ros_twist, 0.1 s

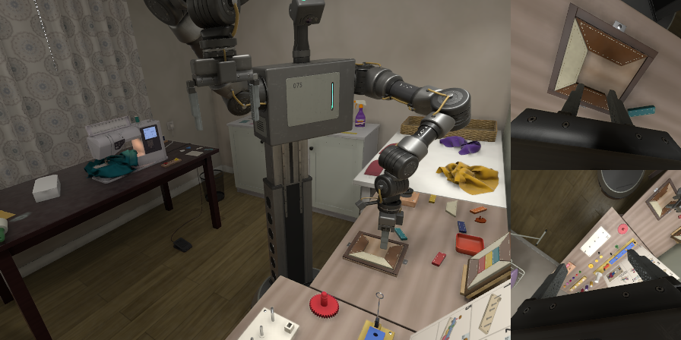R 482 -413 548, 0 0 -100, 0 100 0, 110. L 442 77 56, -2 -1 -100, -70 71 1, 44. Base. Camera 1072 -565 680, -87 30 -38, 35 93 -8

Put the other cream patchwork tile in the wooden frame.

right_twist: {linear: {x: 0.000, y: 0.000, z: 0.000}, angular: {x: 0.00, y: 0.00, z: 0.00}}
right_gripper: {position: 0.110}
left_twist: {linear: {x: -0.053, y: 0.215, z: -0.003}, angular: {x: -0.01, y: -0.02, z: 0.76}}
left_gripper: {position: 0.049}
cmd_vel: {linear: {x: 0.000, y: 0.000}, angular: {z: 0.00}}
